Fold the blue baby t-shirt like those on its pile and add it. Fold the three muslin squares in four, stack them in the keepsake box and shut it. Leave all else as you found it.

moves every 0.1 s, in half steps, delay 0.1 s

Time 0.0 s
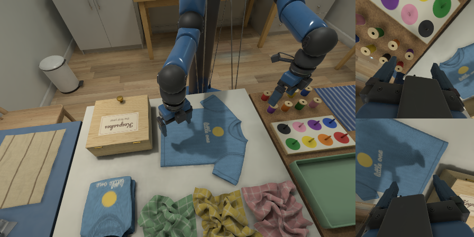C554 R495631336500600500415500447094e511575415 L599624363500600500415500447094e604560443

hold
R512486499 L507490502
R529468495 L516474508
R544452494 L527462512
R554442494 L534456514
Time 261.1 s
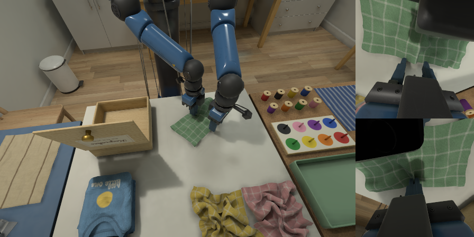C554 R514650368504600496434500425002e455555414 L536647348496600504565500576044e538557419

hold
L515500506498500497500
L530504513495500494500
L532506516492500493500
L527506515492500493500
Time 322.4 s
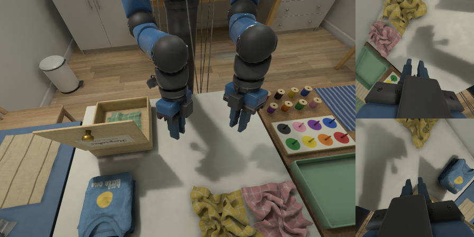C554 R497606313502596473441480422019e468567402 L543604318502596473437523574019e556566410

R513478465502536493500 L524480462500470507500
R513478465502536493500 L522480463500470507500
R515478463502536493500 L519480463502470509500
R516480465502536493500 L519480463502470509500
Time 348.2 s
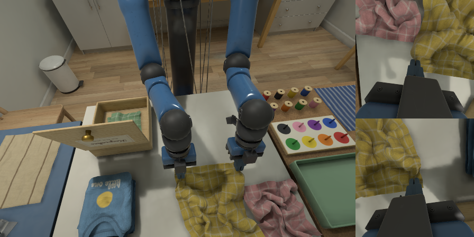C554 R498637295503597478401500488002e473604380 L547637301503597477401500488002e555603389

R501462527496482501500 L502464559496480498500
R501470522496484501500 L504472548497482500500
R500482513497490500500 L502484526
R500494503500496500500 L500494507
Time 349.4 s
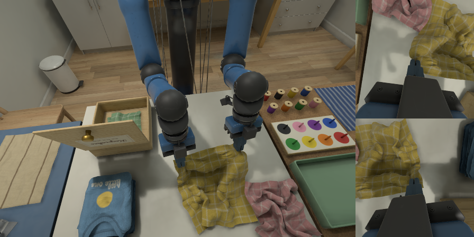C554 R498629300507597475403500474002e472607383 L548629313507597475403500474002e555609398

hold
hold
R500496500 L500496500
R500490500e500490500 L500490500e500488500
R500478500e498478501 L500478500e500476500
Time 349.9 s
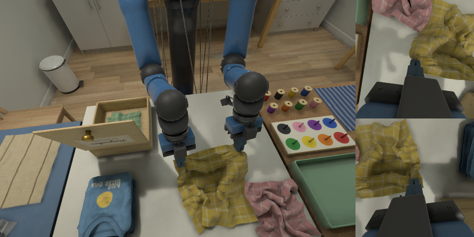C554 R498629300507597475403500475002e472607383 L548629313507597475403500474002e555609398

R498468501e498468501 L500468500e500466500
R500460503e500462500 L500460503e500462500
R501450502e500458497 L500450503e499458498
R500448500e502456496 L500448500e499456496
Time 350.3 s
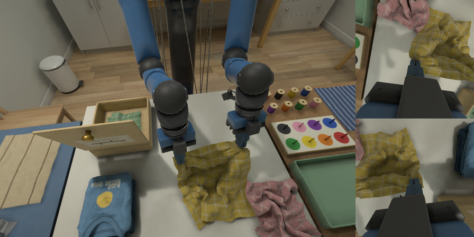C554 R498621300507597475403500475002e472600383 L548621313507597475403500474002e555603398

R500456500e499458498 L500454500e500456497
R500460500e500460500 L500460500e500458500
R500460500e500460500 L500460500e500460500
R500458500e500460500 L500458500e499460498
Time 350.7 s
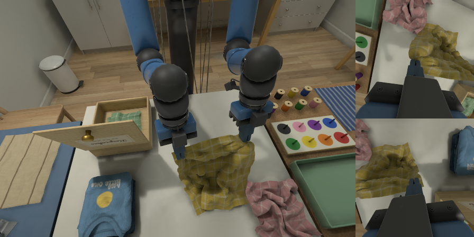C554 R498611300507597475403500475002e472591383 L548611313507597475403500474002e555593397

R498460501e500460500 L500460500e500460500
R498460501e500460500 L500460500e500460500
R500462500e500460500 L501462502e500460500
R500460500e500460500 L500460500e500460500
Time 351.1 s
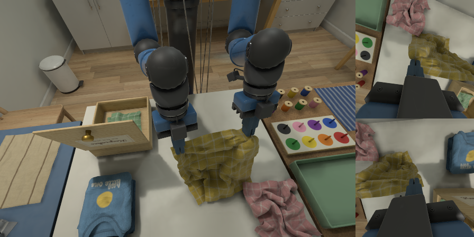C554 R498602300507597475403500475002e472582383 L548602313507597475403500474002e555584397

R501458502e500460500 L500458500e500460500
R501458502e500460500 L498458501e500460500
R500460500e500460500 L498460501e500460500
R500460500e500460500 L500460500e500460500
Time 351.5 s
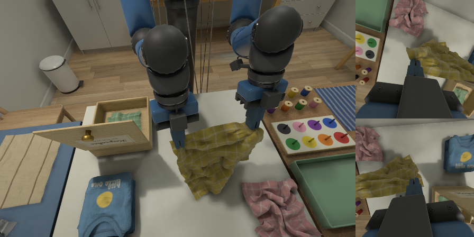C554 R498593300507597475403500475002e472573383 L548593313507597475403500474002e555576397

R500460500e500460500 L501460502e500460500
R500460500e500460500 L501460502e500460500
R500462500e498460501 L500462500e500460500
R498464501e500462503 L500464500e500460503
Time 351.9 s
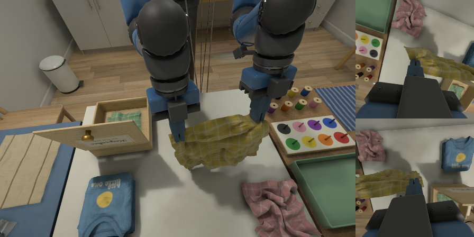C554 R498584300507597475403500475002e472564383 L548585313507597475403500474002e555567397

R498472501e498464504 L500470500e501462504
R500482500e498476504 L500482500e501476504
hold
hold
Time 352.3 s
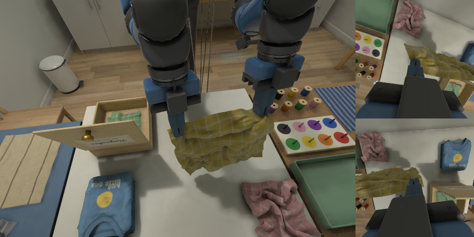C554 R498579300507597475403500475002e472557383 L548580313507597475403500474002e555559398

R500498500 L500498500
hold
hold
hold
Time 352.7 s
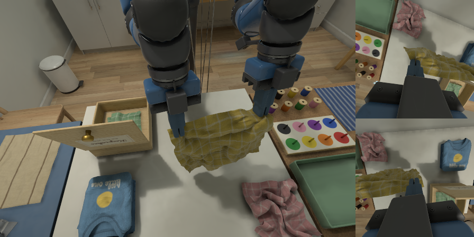C554 R498580300507597475403500475002e472557383 L548580313507597475403500474002e555559398

hold
hold
hold
hold
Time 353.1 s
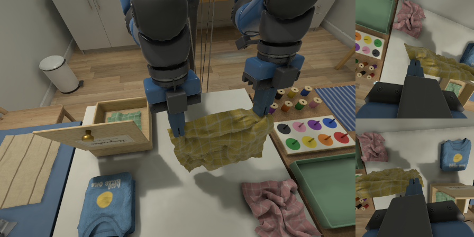C554 R498579300507597475403500475002e472557383 L548579313507597475403500474002e555559398

hold
hold
hold
hold
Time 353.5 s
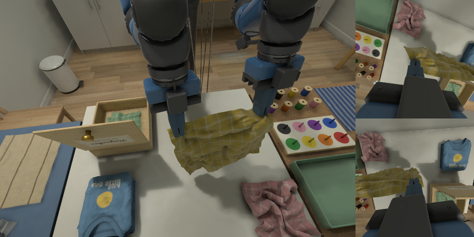C554 R498579300507597475403500475002e472557383 L548580313507597475403500474002e555559398

hold
hold
hold
hold
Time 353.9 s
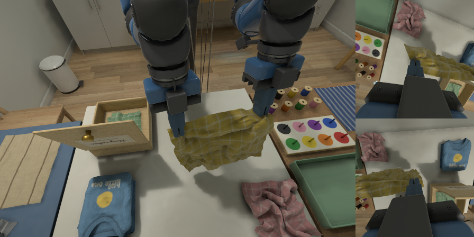C554 R498579300507597475403500475002e472557383 L548579313507597475403500474002e555559398

hold
hold
hold
hold
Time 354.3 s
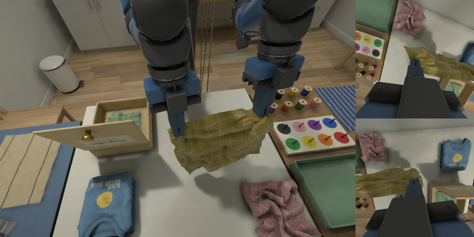C554 R498579300507597475403500475002e472557383 L548579313507597475403500474002e555559398

R537500502499494498500 L531500511499494498500
R574500501496486498500 L565500523496486498500
R597500502494482499500 L586500530496482498500
R601500503494482499500 L590500532496484498500
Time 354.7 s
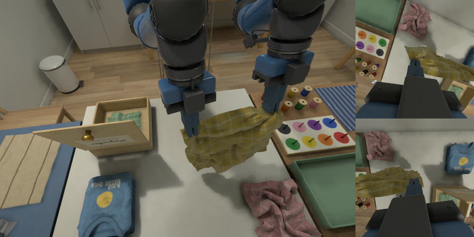C554 R508580300509596474405501468002e475556383 L557580316509596474405500468002e558561401

R584500501496484498500 L576502533496484498500
R557502502496484498500 L550504535496484498500
R521510511493488498500 L514512537495486496500
R491522524491492494500 L486522544494490495500
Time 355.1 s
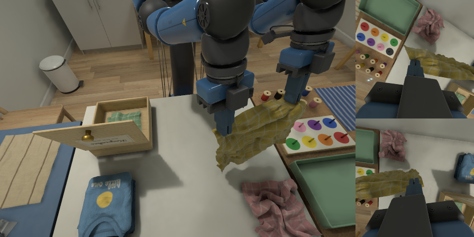C554 R525580301513595472410500457002e482553383 L571581323513595472410500457002e563565408

R475534539491492494500 L469532551492494493500
R469540551492492496500 L465538557492494496500
R468540560495496496500 L465540562493496498500
R467540563495500496500 L467540566496498498500
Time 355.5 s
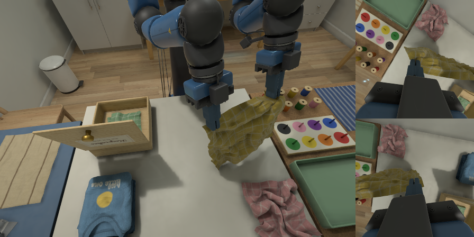C554 R519588310518593467412500452002e476562394 L564588335518593467412500452002e561571422

R465542567496500498500 L465542567496500498500
R464546568497500500500 L463546566
R463552566500500500500 L463552566
R465560562503500500500 L466560564503500500500
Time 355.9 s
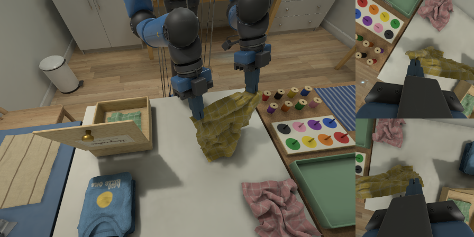C554 R512598324519592465412500452002e468570411 L557598349520592465412500452002e561574440

R468568560504500502500 L468566560504500502500
R469572559505500504500 L468572557505500504500
R470574556507500502500 L470576556506500505500
R472576552508500504500 L473576553506500505500
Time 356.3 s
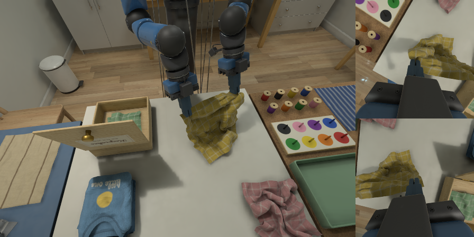C554 R504613338518593468412500452002e460574425 L549613363518593468412501452002e565574454

R472576549508500504500 L473574551508500504500
R474574548509500506500 L474574548509500506500
R476572544509500506500 L476572544510500507500
R477570543510500507500 L476570541510500507500
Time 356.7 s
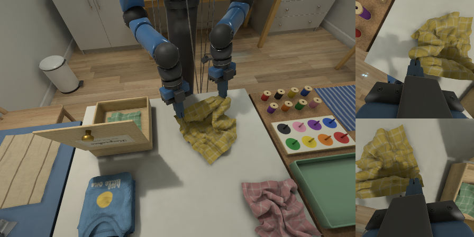C554 R498630348515595474412500452002e455574435 L543630374515595474412501452002e569573460

R479564539512500506500 L479564539513500507500
R483556533512500506500 L483556533513500507500
R483546528510500507500 L485544527510500507500
R487536523509500506500 L487536523509500506500
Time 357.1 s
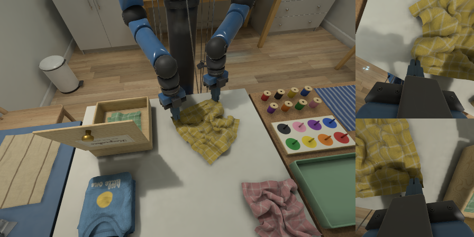C554 R494643356510598482412500452002e454574438 L539643381510598482412500452002e570573461

R489526519508500504500 L490528520508500504500
R493518513508500504500 L492520516508500504500
R496510508 L496510508
hold
